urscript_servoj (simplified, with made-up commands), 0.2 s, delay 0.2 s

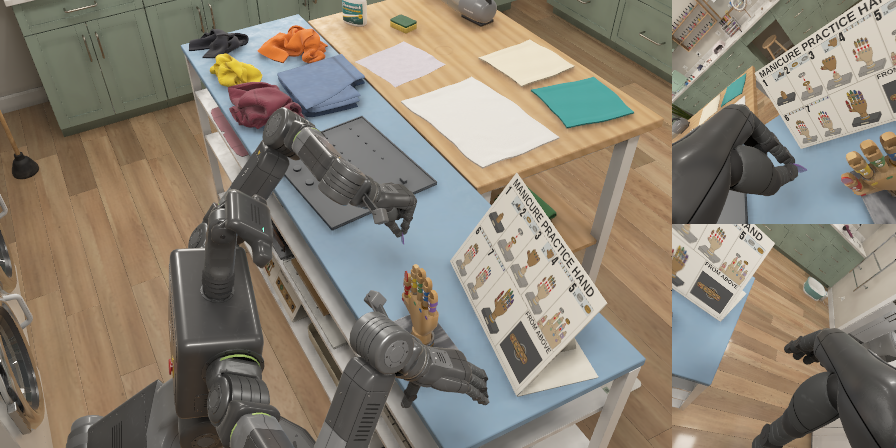R joints 157 69 -87 94 -82 108 -154, 412 -401 322, 0 0 -100, 100 0 0, 96, tips 15 -12 123, 21 106 124, 4 106 125, -13 107 122, -28 104 102. L joints 150 14 -88 90 91 -104 88, 477 13 300, 12 4 -99, -95 -27 -13, 0, tips 15 -39 125, 17 -50 125, 6 -45 62, -10 -43 56, -22 -41 51. Torso joints 145. Base. Camera 146 -986 1296, 14 72 -68, 97 -24 -5
right: servoj([2.7351, 1.2094, -1.5162, 1.6426, -1.4395, 1.8878, -2.6846])
right: rq_move(0)
right: set_thumb([0.015, -0.012, 0.123])
right: set_index([0.021, 0.106, 0.124])
right: set_middle([0.004, 0.106, 0.125])
right: set_ring([-0.013, 0.107, 0.122])
right: set_little([-0.028, 0.104, 0.102])
left: servoj([2.6121, 0.2436, -1.5318, 1.5746, 1.5825, -1.8118, 1.5300])
left: rq_move(255)
left: set_thumb([0.015, -0.039, 0.125])
left: set_index([0.017, -0.050, 0.125])
left: set_middle([0.006, -0.045, 0.062])
left: set_ring([-0.010, -0.043, 0.056])
left: set_little([-0.022, -0.041, 0.051])
set_torso([0.145])
set_base([0.000, 0.000, 0.0000])

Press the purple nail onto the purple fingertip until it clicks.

right: servoj([2.7357, 1.2081, -1.5157, 1.6424, -1.4387, 1.8881, -2.6829])
left: servoj([2.6224, -0.0689, -1.5335, 1.2095, 1.5587, -1.8023, 1.4712])
left: rq_move(253)
left: set_thumb([0.019, -0.054, 0.120])
left: set_index([0.018, -0.045, 0.122])
left: set_ring([-0.010, -0.043, 0.055])
left: set_little([-0.022, -0.042, 0.051])
set_base([0.000, 0.000, -0.0004])
